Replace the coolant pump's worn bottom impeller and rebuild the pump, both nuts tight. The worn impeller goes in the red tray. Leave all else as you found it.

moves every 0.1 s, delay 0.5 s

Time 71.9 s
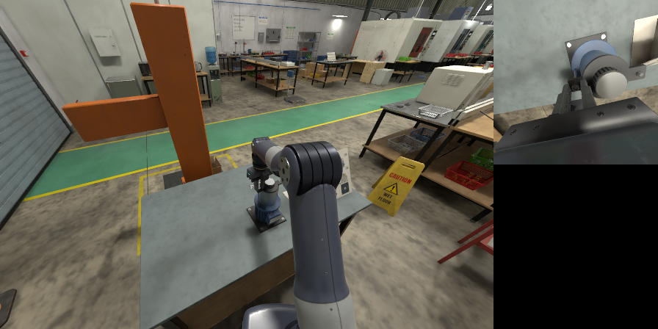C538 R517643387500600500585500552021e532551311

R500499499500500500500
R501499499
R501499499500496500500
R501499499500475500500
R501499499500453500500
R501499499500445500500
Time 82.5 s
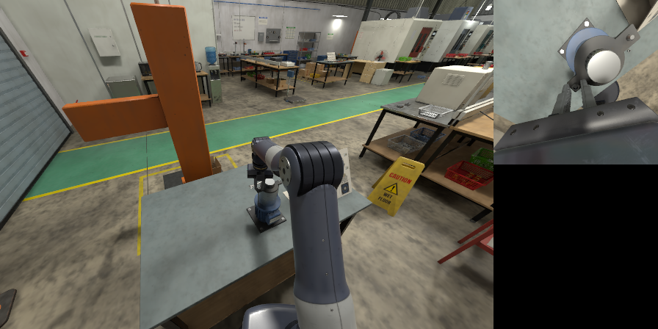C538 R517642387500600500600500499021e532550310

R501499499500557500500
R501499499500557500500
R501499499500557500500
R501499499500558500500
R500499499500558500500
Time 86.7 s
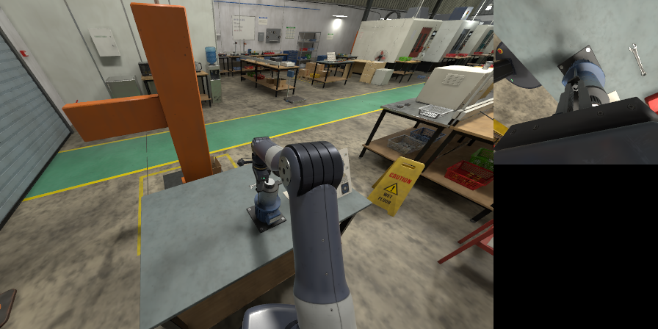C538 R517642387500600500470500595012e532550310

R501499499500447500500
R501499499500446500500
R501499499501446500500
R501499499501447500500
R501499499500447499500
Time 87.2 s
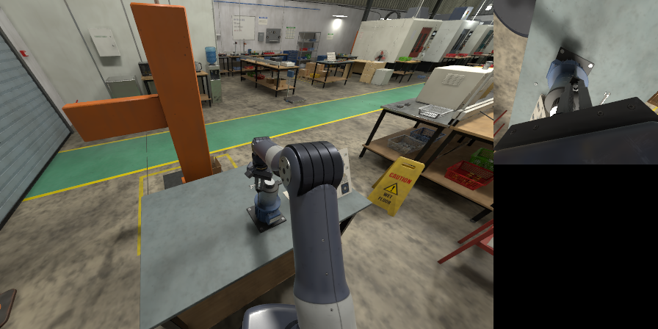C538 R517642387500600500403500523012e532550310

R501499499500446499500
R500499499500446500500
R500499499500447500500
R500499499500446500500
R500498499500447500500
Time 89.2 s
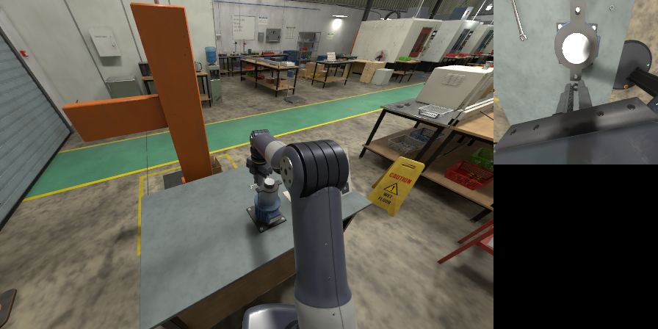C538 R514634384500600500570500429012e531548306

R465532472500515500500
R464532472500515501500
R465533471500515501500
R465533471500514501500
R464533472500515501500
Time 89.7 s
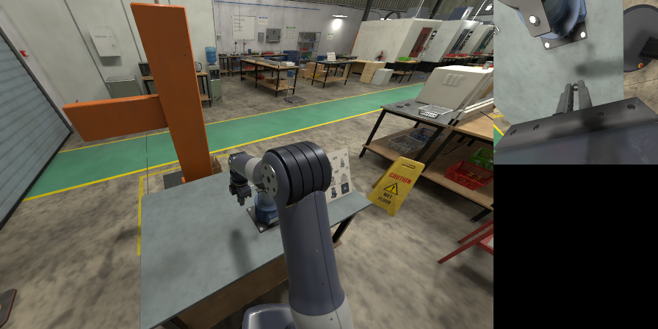C538 R496649371501600500549500413012e522547303

R465533472500515500500
R465532472500515500500
R465532472500515501500
R467533474500514501500
R476536480500510501500
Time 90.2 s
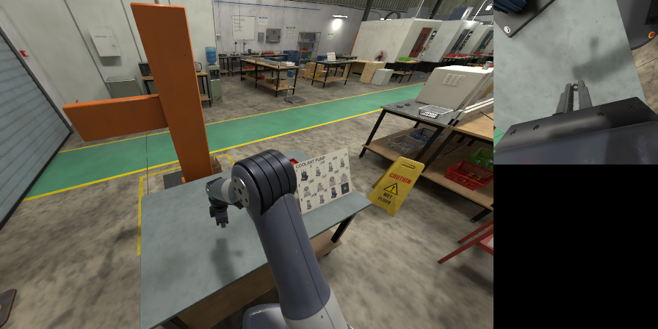C538 R474670354501600500520500402012e508553304

R486535488500506501500
R494529494
R499521499
R501514500
R502509500
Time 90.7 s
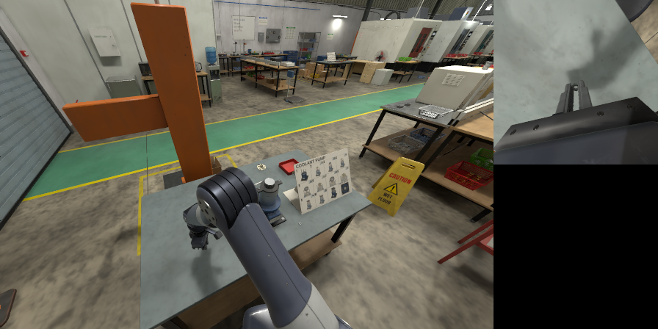C538 R454689339501600500492500400012e492564303

hold
hold
hold
hold
hold
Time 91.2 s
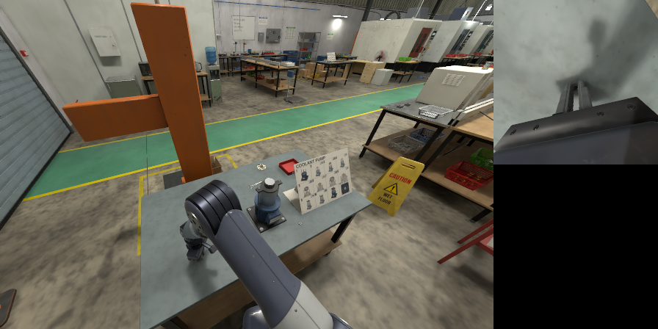C538 R450704336500600500486500401012e484574305

R501500500
hold
hold
R501500500500500500510
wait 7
R501485500500501500540
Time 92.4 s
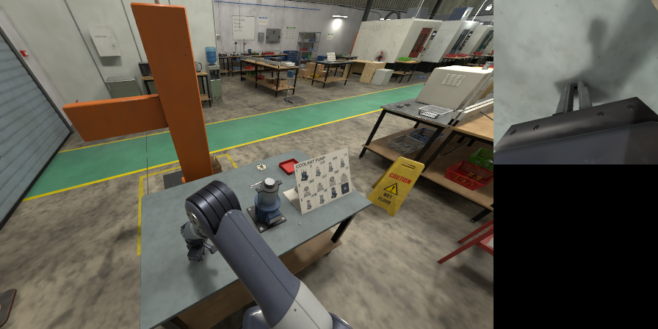C538 R450704336500600500487500401013e484575306

R503469502500502500540
R513461509500505500538
R524459516500509500500
R530459520500511500500
R533459522500512500500
R533460523500512500500
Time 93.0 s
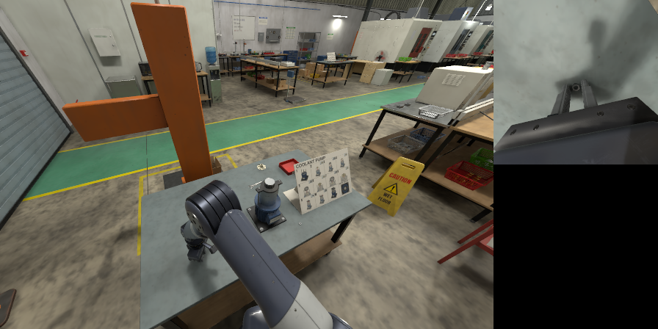C538 R450702336500600500486500401028e485573305

R532461522500512500500
R532461522500512499500
R532461522500512499500
R532462522500512500500
R533462522500512500500
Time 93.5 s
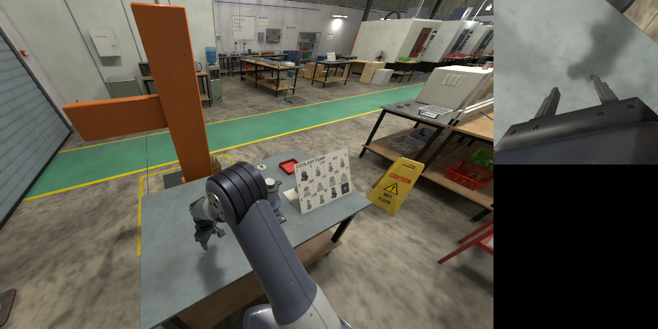C538 R463680345500600500470500405066e500558303

R533461523500512500500
R534461524500512499500
R535464525500512499500
R537466526501513500500
R538470526500513500500
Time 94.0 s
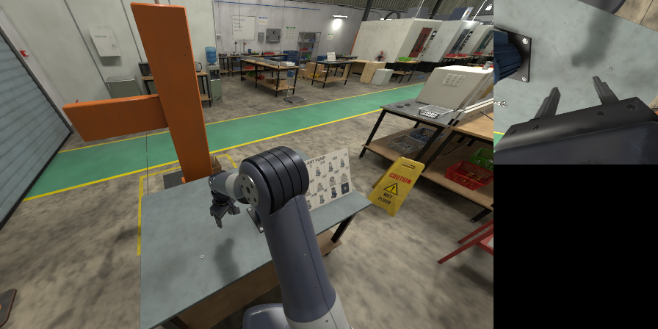C538 R481659358500600500448500414066e515548301

R540473527500513500500
R541479528500512500500
R543483530500512499500
R544492530500513499500
R542502528501512500500
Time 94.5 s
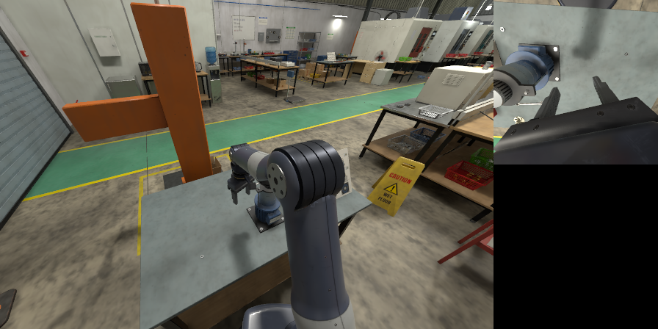C538 R499638371500600500430500429066e526544299

R530517519501508500500
R514528509
R505527503500501499500
R502520500
R500513498
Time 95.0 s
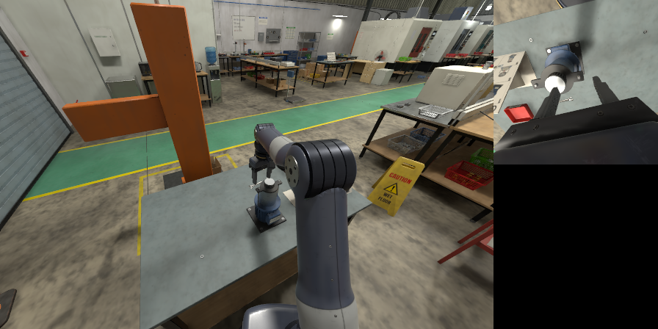C538 R522628387500600500415500448066e535547307

R500508498
R500504499
hold
hold
hold
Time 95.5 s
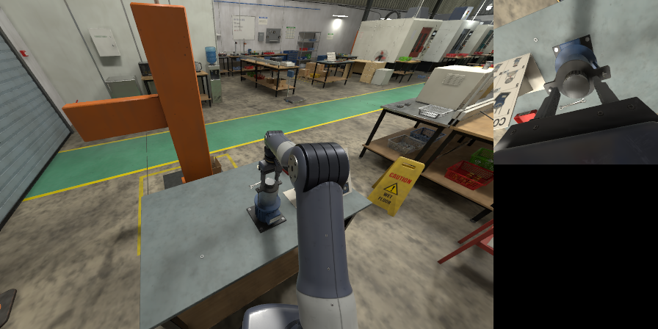C538 R530639393500600500411500455066e537553314

hold
hold
hold
R501499498
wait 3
R500499499500500501460
R500499499500500501460
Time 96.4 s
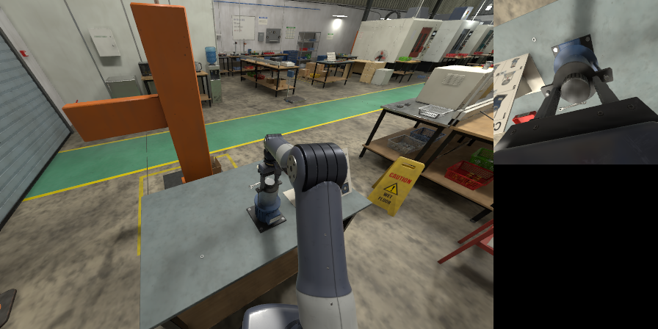C538 R530642393501600500411501455066e537553315

R501499499500500500460
R501499499500500500460
R500499499501500500460
R501499499501500500490
R501499499500500500490
R501499499500500500490
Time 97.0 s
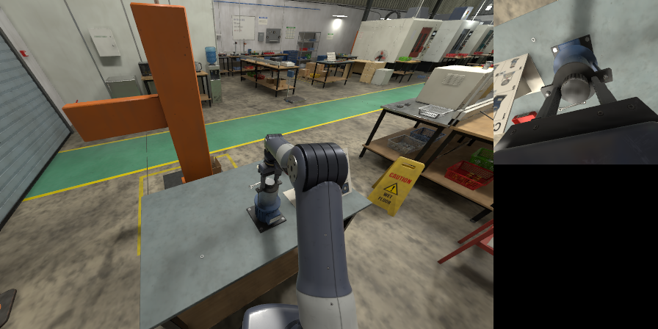C538 R530642393500600500411500455058e537553314

hold
hold
hold
hold
R500493499
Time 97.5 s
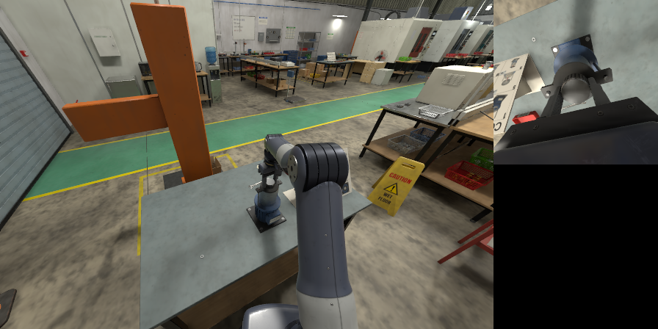C538 R530642393500600500411500455050e537553314

R500486499
R501482498
R500481498
R493474497
R483469495
R468476491
R455486488
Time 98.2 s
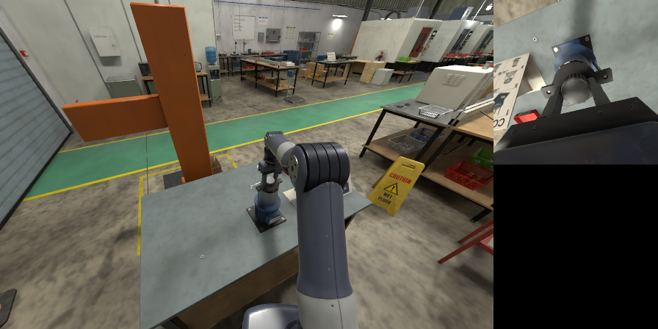C538 R530639393500600500411500455050e537552313

R448493485
R448497485
R448502485
R449508486
R451517487
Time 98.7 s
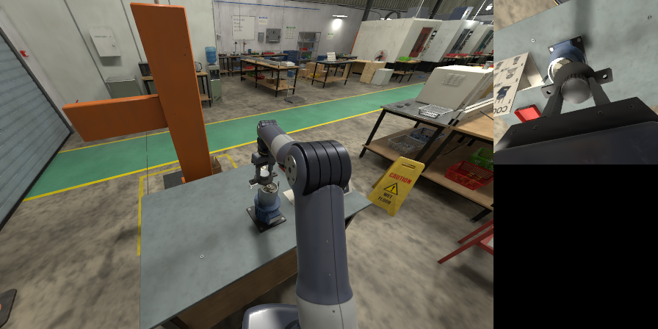C538 R520626390500600501411500455050e534549309

R456526487
R462533488
R466539489
R471543491
R474545492
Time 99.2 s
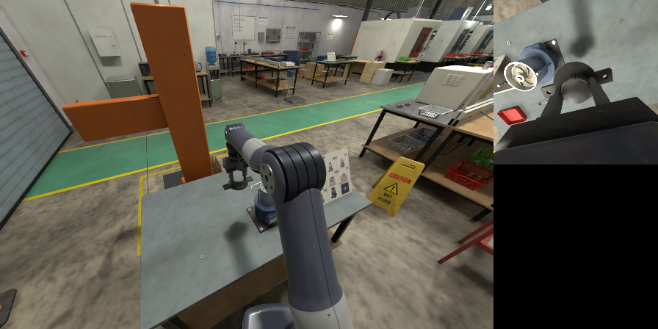C538 R490628383501600501411501455050e523550306

R476547493
R476548493
R477546493
R477547492
R477547493
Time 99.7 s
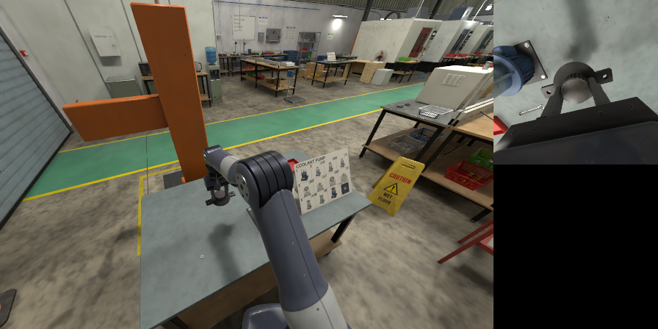C538 R471650378501600500411501455050e511557310

R479546493
R486542495
R493536497
R498528498
R500518499
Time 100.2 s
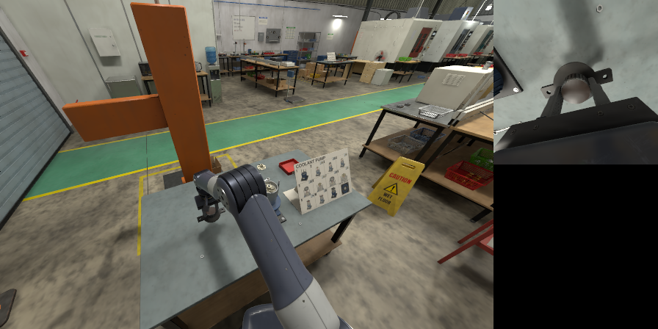C538 R457677374501600500411501455050e499571316

R501511499
R501507499
R501503499
hold
hold
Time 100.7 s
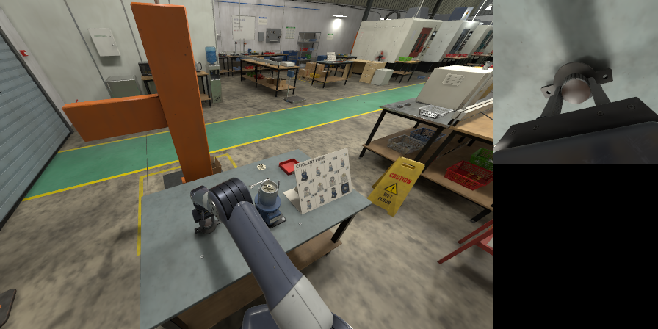C538 R451697373500600500411500455050e492585320

R501500499500500500513
hold
R501499500
hold
hold
R501484499500500500540
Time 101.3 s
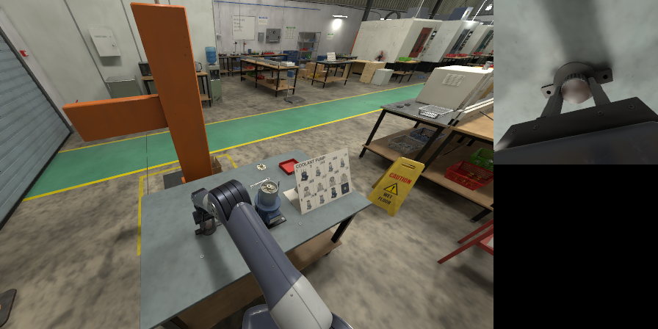C538 R451700373500600500411500455050e491588321

R504470499500501500540
R516463498500508500533
R529463498500515500500
R539466498500519500500
R545470497500522500500
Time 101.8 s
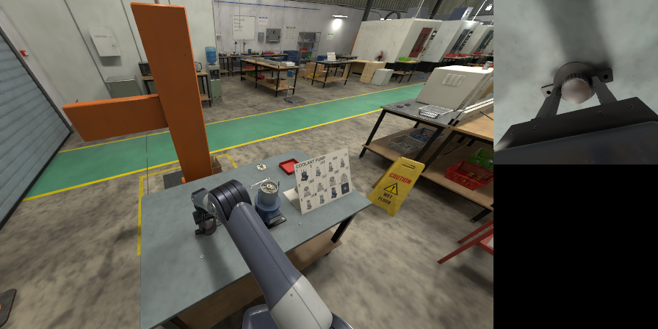C538 R451700373500600500411500455067e491588321

R547472496500523500500
R547472497500524500500
R546472498500524500500
R546471500499524499500
R547471503499524499500
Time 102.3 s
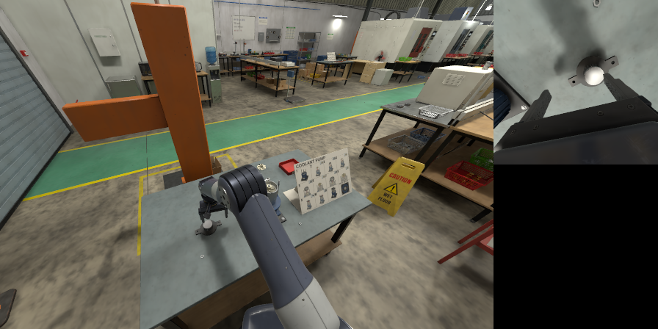C538 R465681372500600500403500477104e500572317

R547471505500525500500
R545472508500525500500
R545471513500526500500
R543472517500525500500
R541472521500525499500
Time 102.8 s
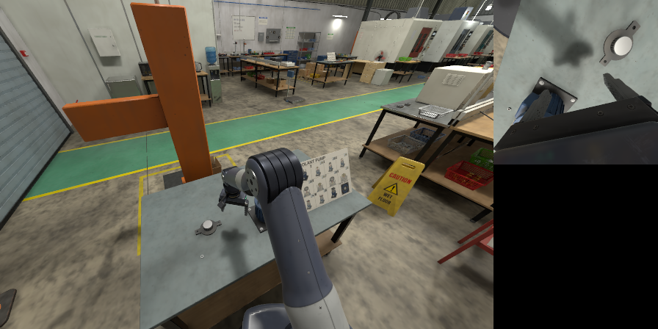C538 R490666372500600500403500523104e516556312

R539473526500524499500
R535477529500523500500
R529489527500520500500
R521502522500515500500
R511512511500508500500
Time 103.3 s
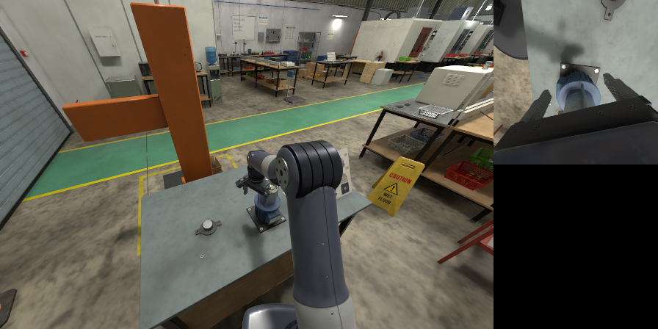C538 R515650379500600500425499566104e530549308

R504516503
R500514499
R500510499
hold
hold
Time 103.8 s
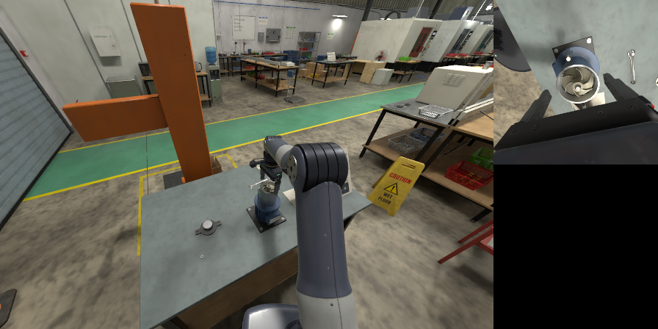C538 R530644393500600500454500589104e537553314

hold
hold
hold
R500499499500500500460
R500499499500500500460
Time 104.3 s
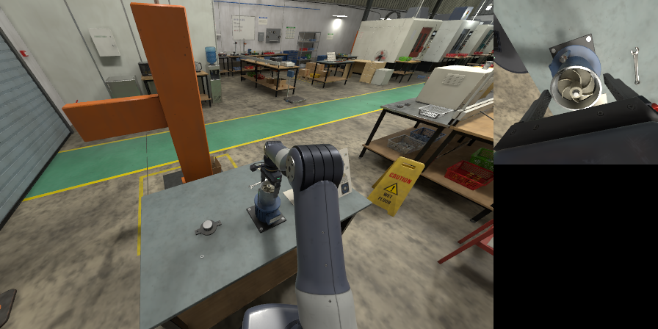C538 R530650393500600500455500589104e537556317

R501500499500500500460
R501500498500500500460
R501500498501500500490
R501500499501500500490
R501500499500500500490
hold
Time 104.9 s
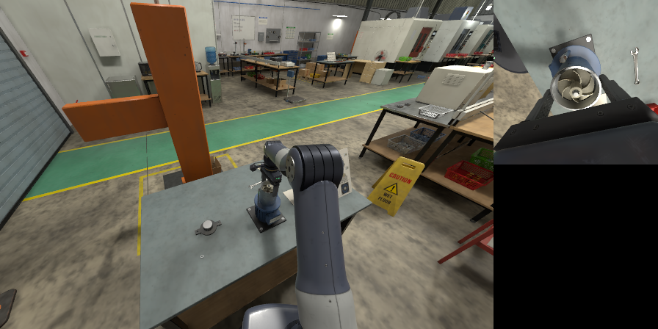C538 R530650393500600500455500589088e537556317

hold
hold
hold
R501494499
R501488499
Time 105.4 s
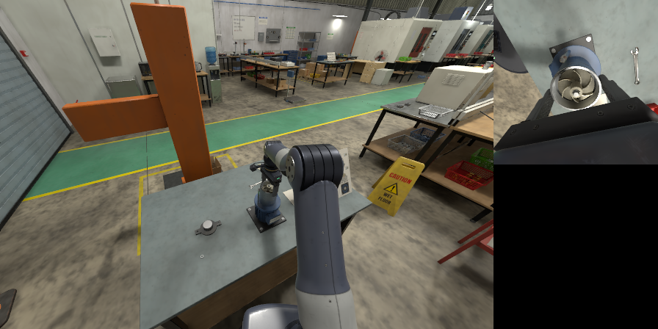C538 R530650393500600500455500589088e537555317

R500478499
R500470499
R499465498
R496463496
R483466486
R469471475
R460487468
R458505465
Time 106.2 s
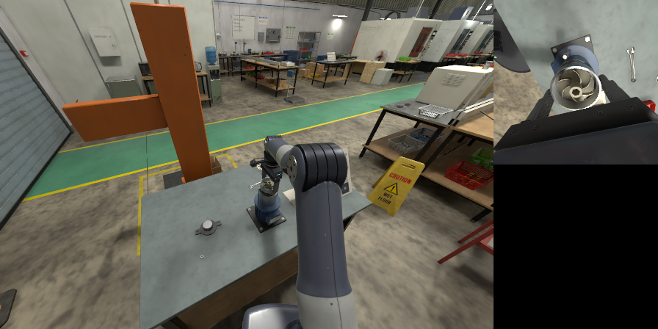C538 R530642393500600500455500589088e537553314

R460520467
R464528470
R467535472
R469539474
R471542475
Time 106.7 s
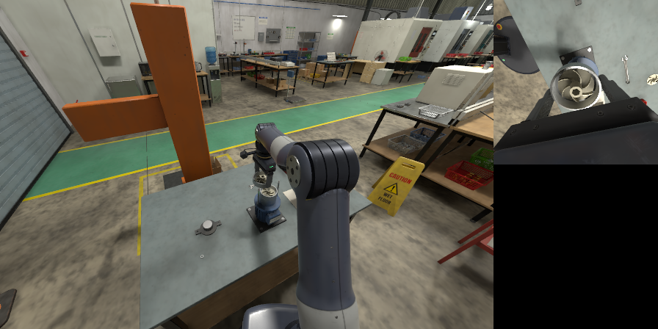C538 R520627385500600501455500589088e533545303

R473543476
R473543476
R474543477
R474543478
R474543477
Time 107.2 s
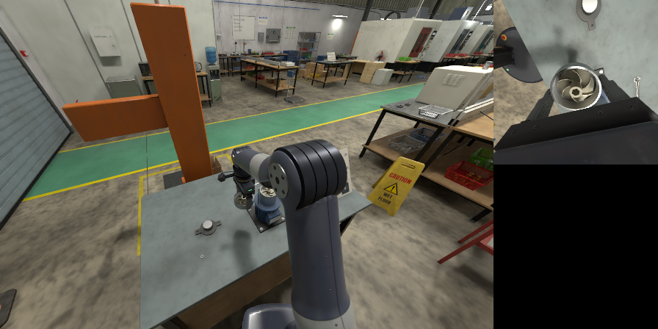C538 R498645368500600500455500589088e525544299

R474542478
R476543479
R482542484
R489538490
R496530495
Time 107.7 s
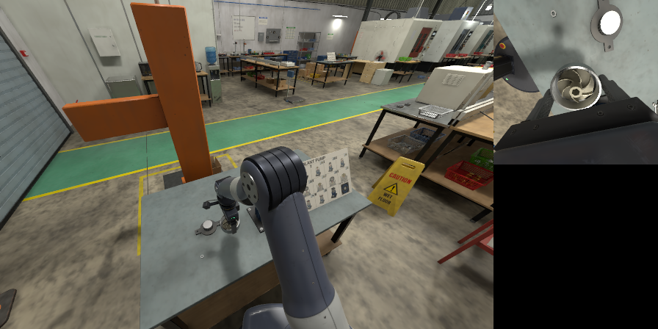C538 R482670355500600500455500589088e513552304

R500522498
R501513500
R501507500
R501502499
R501501499
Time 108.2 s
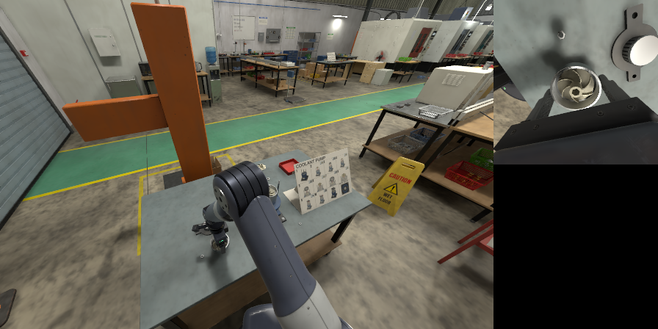C538 R470694346500600500455500589088e499565310

hold
hold
R501501499500500500516
R501500499
hold
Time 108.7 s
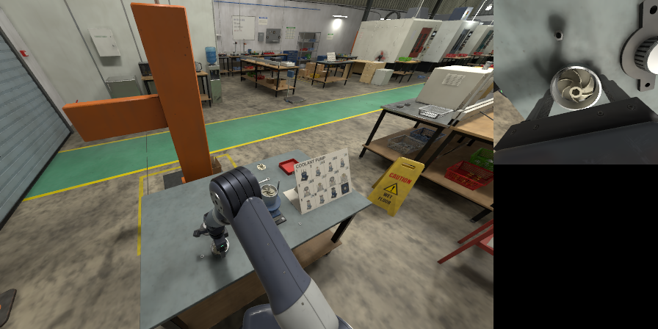C538 R470702346500600500455500589088e496570313

hold
hold
R501485500
R503470501
R512461508
R522460516
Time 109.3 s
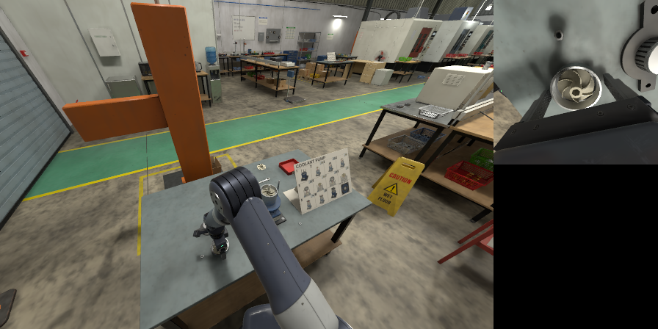C538 R470702346500600500455500589104e496570313

R530462523
R534465525
R535466527
R536467527
R536469528
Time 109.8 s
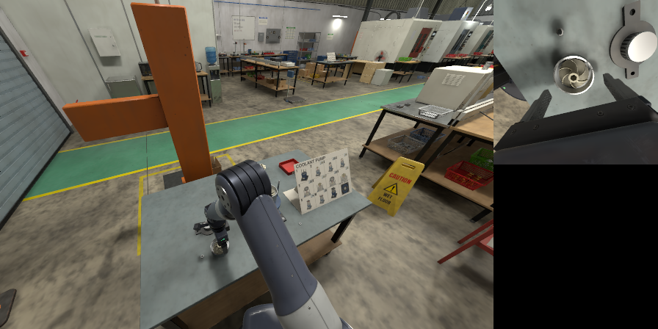C538 R474689349500600500454500589104e501563310

R537470528
R538471529
R538472529
R539474529
R540475530
